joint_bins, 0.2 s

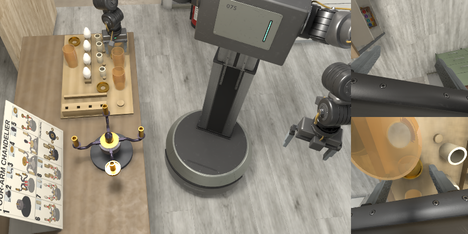R joints 98 125 -142 118 -50 -24 -135, 61 -562 57, 0 0 -100, 51 -86 0, 75. L joints 134 34 -124 105 -75 32 155, 505 291 445, 0 0 -100, 0 100 0, 110. Torso joints 893. Base. Camera 1109 33 1369, -52 -13 -85, -34 94 6

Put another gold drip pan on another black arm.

128 129 128 128 128 128 128 174 128 129 128 129 128 128 128 255 128 128 128 128
